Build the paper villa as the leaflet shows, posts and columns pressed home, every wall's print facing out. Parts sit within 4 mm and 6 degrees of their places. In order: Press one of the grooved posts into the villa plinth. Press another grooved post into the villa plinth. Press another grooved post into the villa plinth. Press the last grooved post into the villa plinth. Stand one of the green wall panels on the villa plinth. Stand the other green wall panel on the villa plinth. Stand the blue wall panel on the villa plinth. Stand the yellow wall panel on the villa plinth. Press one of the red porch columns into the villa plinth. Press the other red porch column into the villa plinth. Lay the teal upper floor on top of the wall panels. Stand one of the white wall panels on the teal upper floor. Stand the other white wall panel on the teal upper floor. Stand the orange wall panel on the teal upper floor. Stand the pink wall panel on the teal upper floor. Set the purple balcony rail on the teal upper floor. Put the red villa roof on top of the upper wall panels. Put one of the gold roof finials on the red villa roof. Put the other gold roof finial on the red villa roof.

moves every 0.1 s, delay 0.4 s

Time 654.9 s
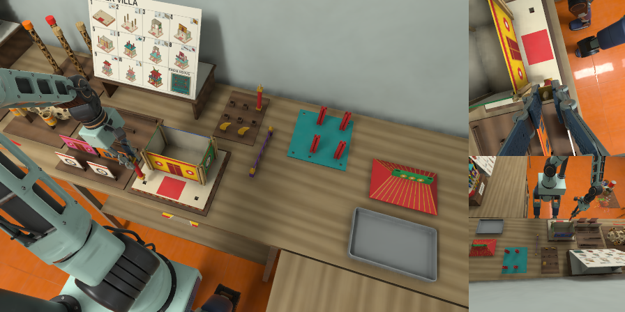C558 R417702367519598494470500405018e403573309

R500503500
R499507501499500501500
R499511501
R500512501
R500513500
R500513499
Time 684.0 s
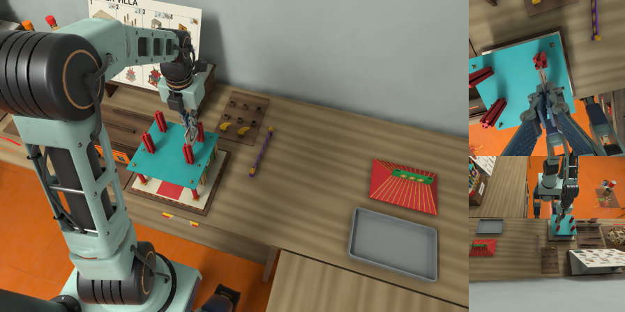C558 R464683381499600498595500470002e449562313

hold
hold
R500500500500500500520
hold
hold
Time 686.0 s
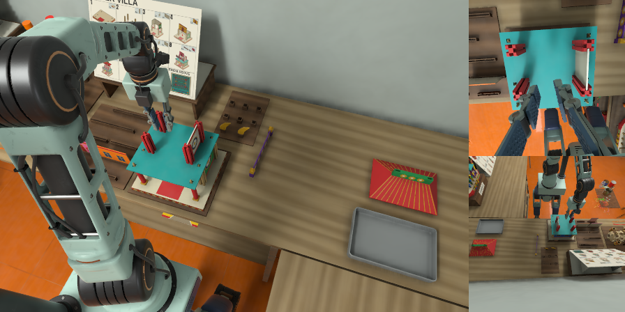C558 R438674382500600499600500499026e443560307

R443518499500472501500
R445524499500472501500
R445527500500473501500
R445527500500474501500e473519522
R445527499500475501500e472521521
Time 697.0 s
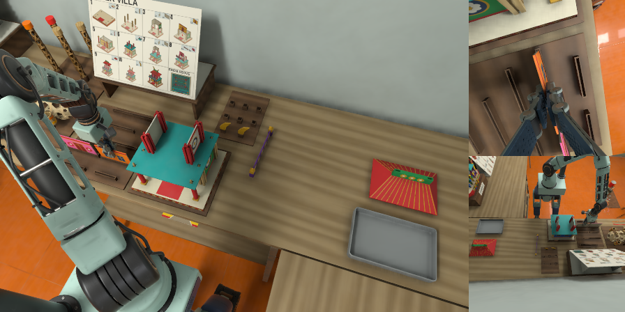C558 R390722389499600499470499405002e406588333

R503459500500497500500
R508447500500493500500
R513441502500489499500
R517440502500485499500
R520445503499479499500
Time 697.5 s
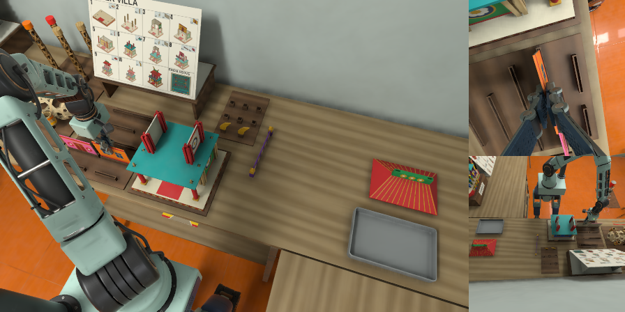C558 R390712389499600500471499404002e408582329

R523454504499473499500
R524463505499468499500
R524472504499465500500
R523479503500464500500
R523482503500464499500
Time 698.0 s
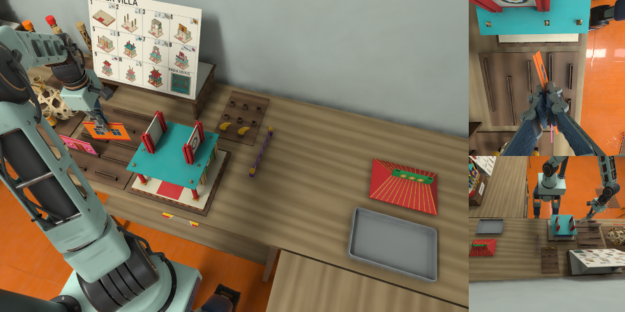C558 R399682390500600500505500400002e421569317

R522482503500464499500
R520482503500464500500
R520483504500464500500
R519483503499465499500
R519485503500465499500
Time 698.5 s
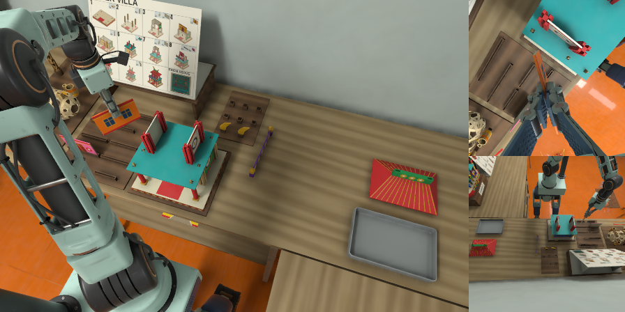C558 R412670392500600500566500425002e431564314

R520489503500464500500
R520492502499464500500
R519495503499465500500
R519498503500465500500
R520499503500464500500
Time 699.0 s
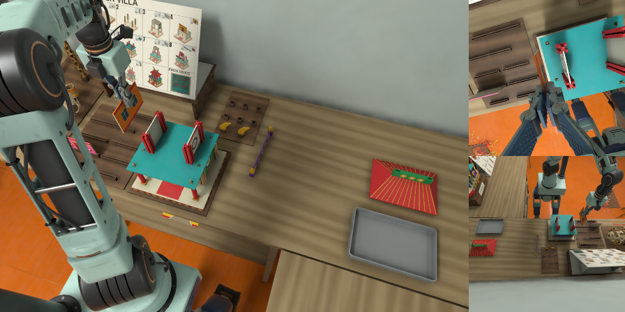C558 R423661393500600500599500484002e438562312

R522499503500464499500
R522499504500464499500
R523499504500465500500
R525499503500465500500
R527500503500466500500
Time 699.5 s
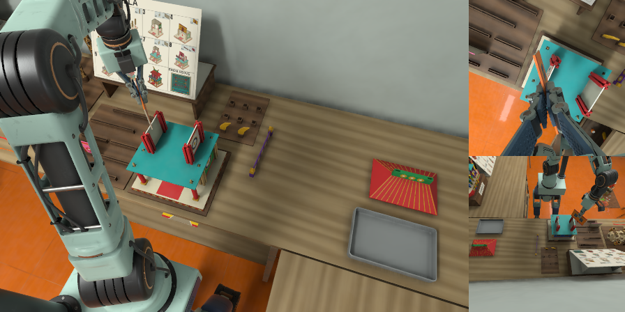C558 R434660394500600499587501549002e443562312

R528502504499469499500
R523507504499477499500
R512513502500488500500
R504513500
hold
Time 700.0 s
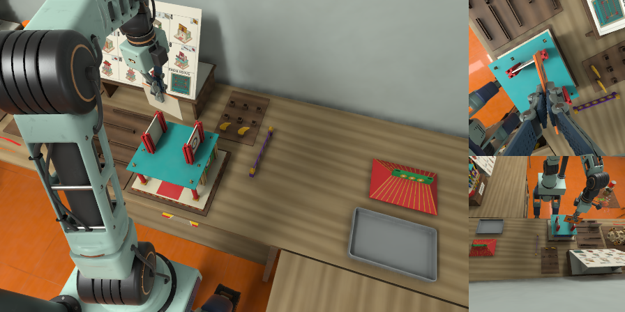C558 R448660396500600499540501592002e448562313

hold
hold
R500504501
R500508501
R500508501
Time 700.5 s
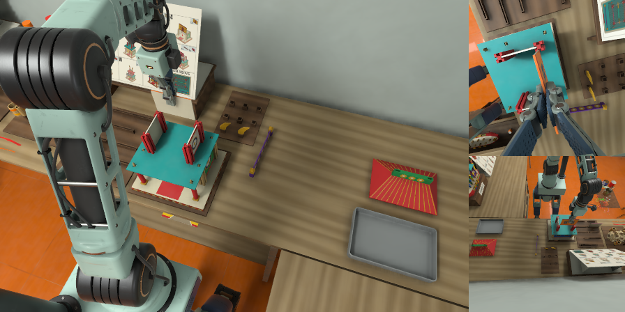C558 R451664396500600499530501595002e450563315

R500505501
R500506500
R500509499500499500500
R500516499
R500522500e496504508
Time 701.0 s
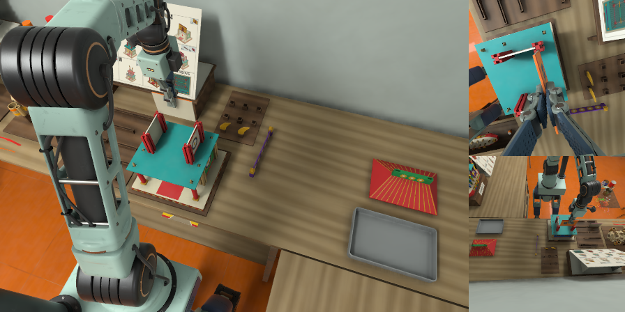C558 R451667396500600499530501595002e450564316

R500528500
R499532500501500500500
R500531500
R500526500
R500518500
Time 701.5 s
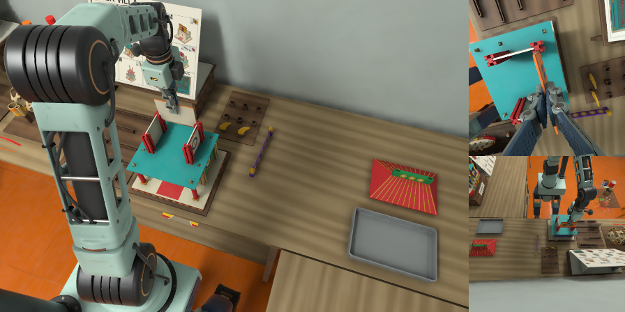C558 R451677396500600499529501596002e449566320

R500511500
R500505499
hold
R500500500
hold
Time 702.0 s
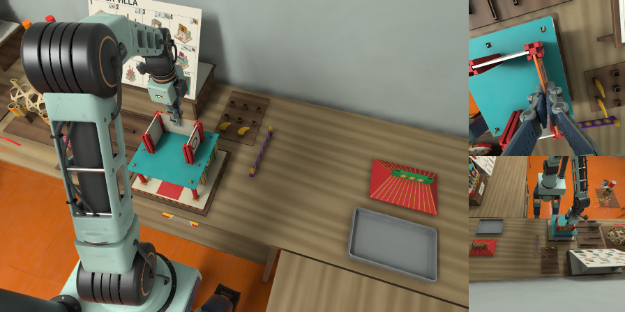C558 R451689396500600499529501596002e450569325

R500500500500500500520
hold
hold
hold
hold
hold
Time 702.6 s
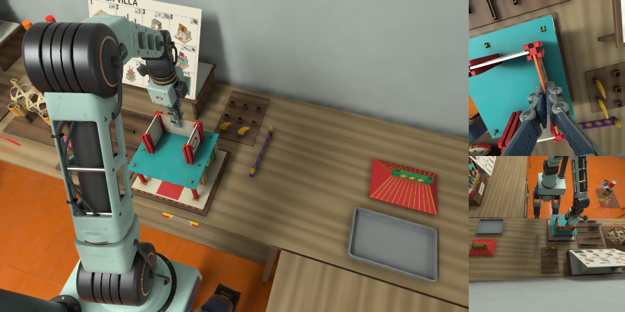C558 R451690396500600500529500596012e449569325

R500498500
R500489500
R498479500
R485469500
R468466501
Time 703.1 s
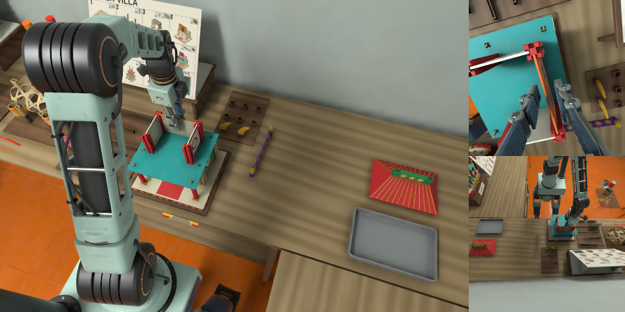C558 R451690396500600500529500596026e449569325

R451478500
R440493500
R438507501
R437514501
R439520500
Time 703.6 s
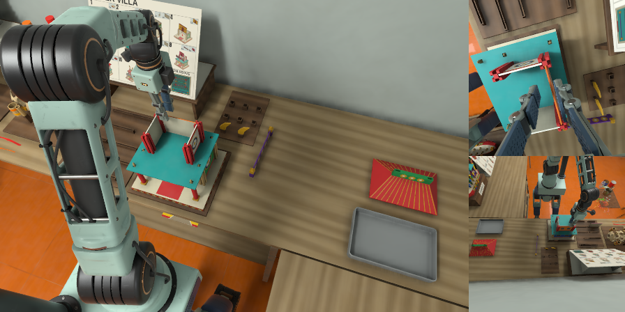C558 R438676397500600500529500596026e445565319

R441524500
R442527500
R442527500500501501500
R443526500
R442526500e466525513
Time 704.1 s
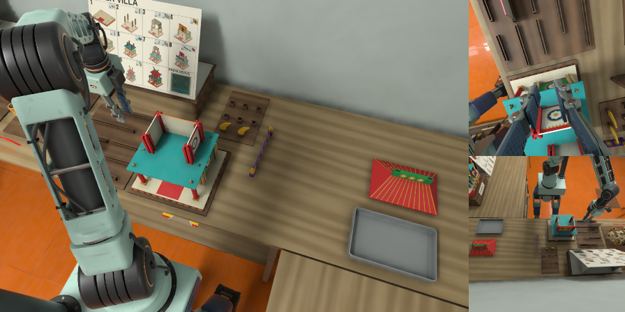C558 R405684398501600499529501596026e433571327

R441527500e464528512
R443528500e466530511
R451532501e469532511
R461537501
R477539500
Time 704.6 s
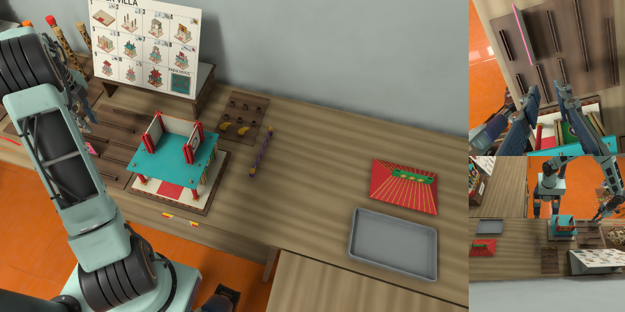C558 R373698399501600498530501595026e415585337

R493536501
R500527501
R501518501
R501508500
R501502500
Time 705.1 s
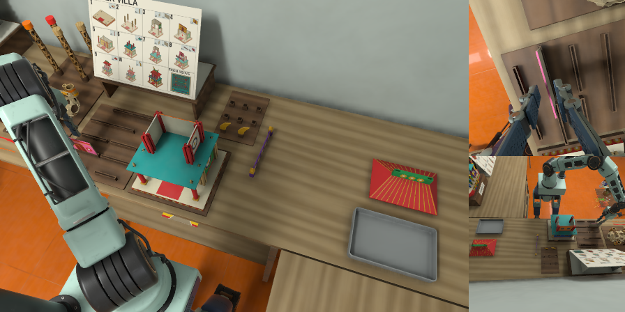C558 R356718400501600498530501595026e403602343

hold
hold
R500500500500500500474
hold
hold
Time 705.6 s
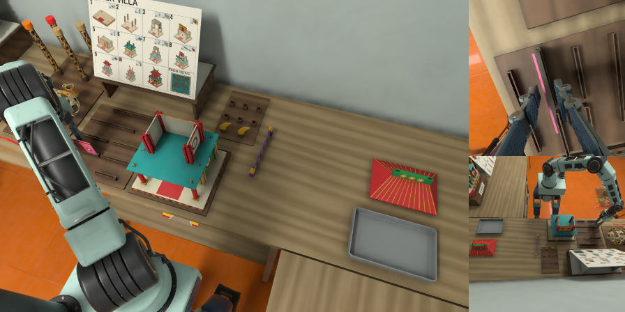C558 R356722400500600499530501595026e402604344

hold
hold
hold
R500497500
R500482500
R501465500
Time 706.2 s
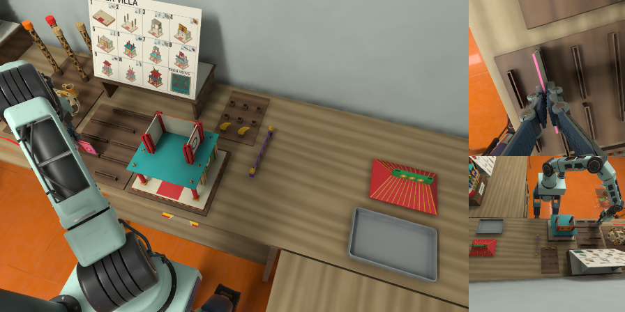C558 R356722400500600499530501595002e402604344

R505450499
R511443497
R524445494
R538452491
R545456490
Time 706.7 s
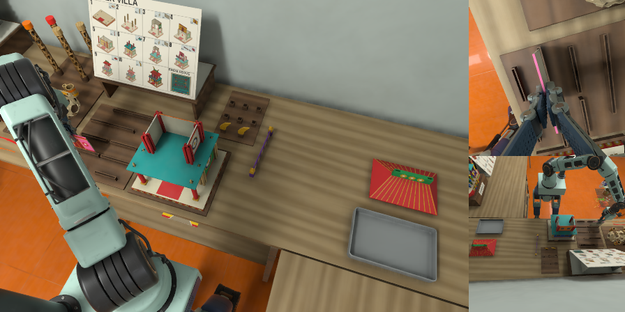C558 R357709400500600499530500595002e406596341

R547456490
R548457489
R548457489
R547457489
R547459489
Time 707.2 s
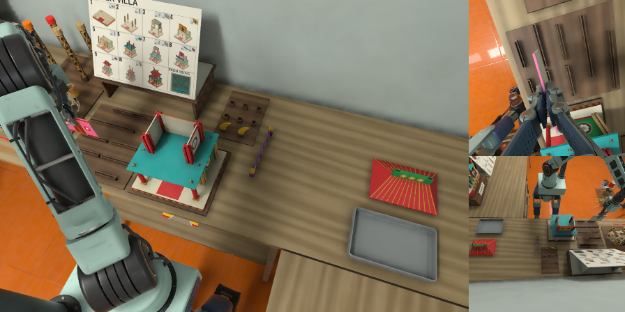C558 R376682395499600500530500595002e421575328

R550462488
R554468487
R558481487
R561493487
R563498486
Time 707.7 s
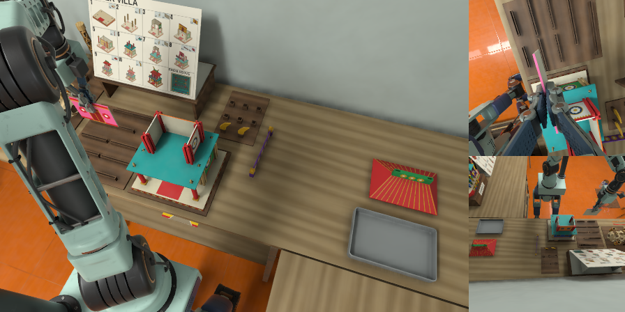C558 R402659387499600500530500595002e436562311

R562501486
R552511488500499499500
R539522491
R521525495
R507521499
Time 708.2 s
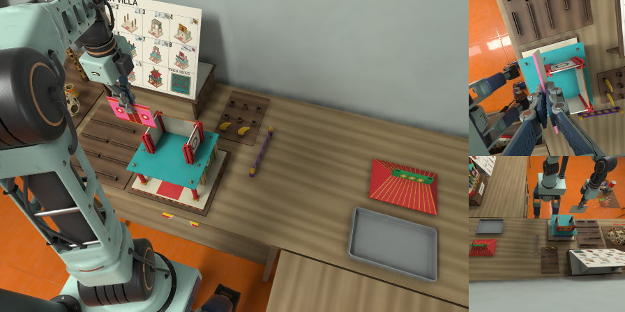C558 R434654378499600500530501595002e445557296

R500512500
R499503500500500500500
hold
hold
R500506500
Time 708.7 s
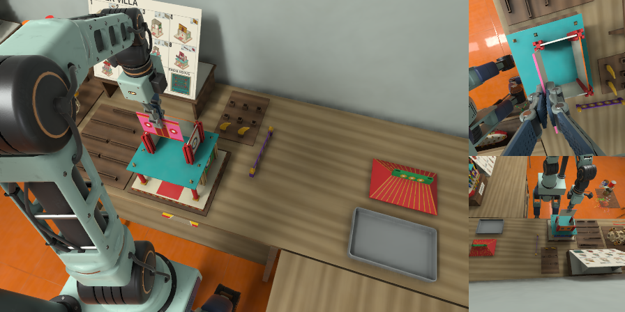C558 R445664376500600499529501596002e447557297

R500511500
R500512500
R500511500
R500516500
R500522500
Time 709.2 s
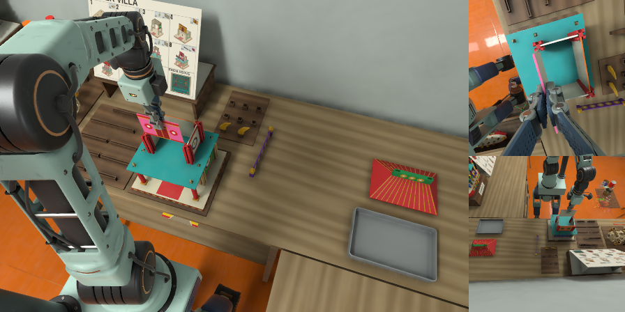C558 R445667375500600499530501596002e447557298

R500528500
R500531500
R500531500e495506517
R500526500
R500519500
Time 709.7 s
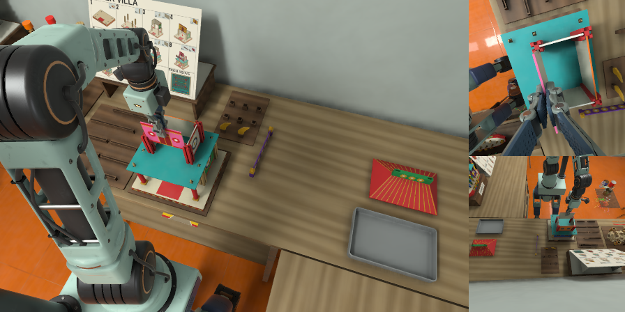C558 R445677376500600499530501596002e447559303

R500511500
R500505500
hold
hold
R500500500500500500522
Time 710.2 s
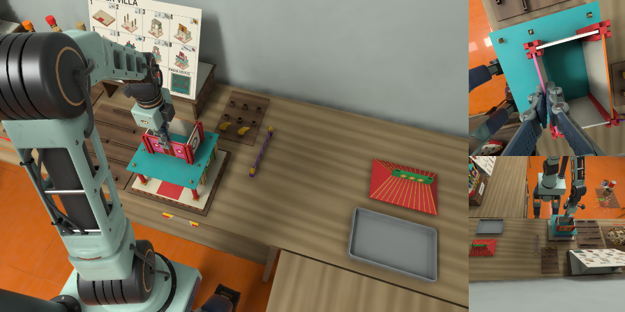C558 R445689376500600499530501596002e445561310

hold
hold
hold
hold
hold
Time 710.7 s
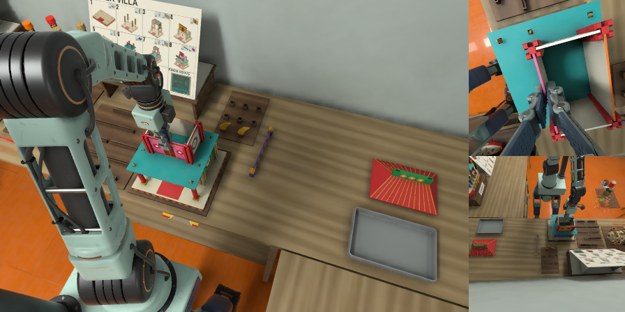C558 R445690376500600499530501596015e445561311

R501495500
R501485500
R507473503500503500500
R519465507500509501500
R535471513500517501500
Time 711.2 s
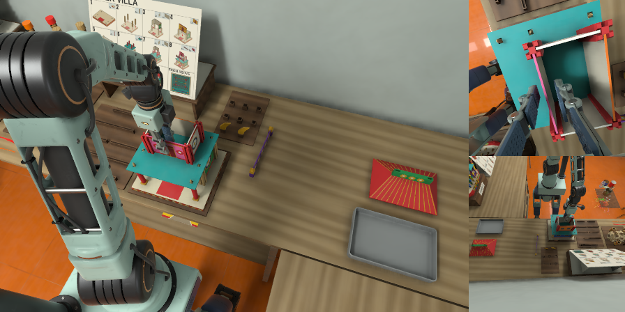C558 R445689376500600499530501596028e446561310

R548486517500527502500
R553498520501534502500
R551502519501536501500
R547504517502536501500
R545509517502537501500
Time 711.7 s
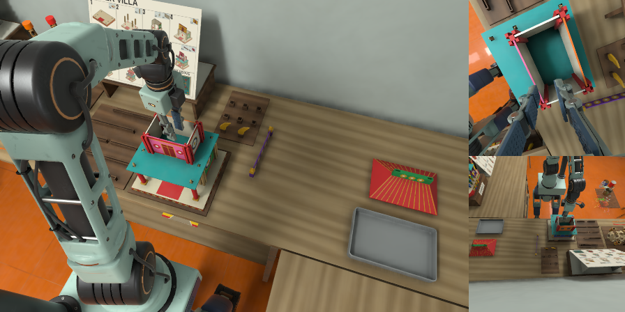C558 R459675380498600500553501585028e449560306

R544521516502535500500
R541536515502533500500
R539545514503531500500
R539548514503529499500
R539549515502527499500e513530537
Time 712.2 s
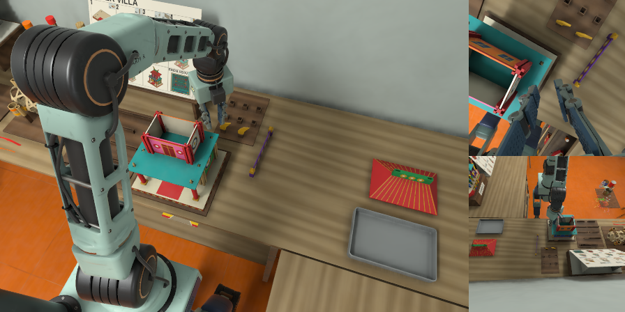C558 R485680389497600504595501532028e455565318

R538548515502524499500e514533536
R536547513502520499500
R532544511502516499500
R523537509502510499500
R511527505502505499500
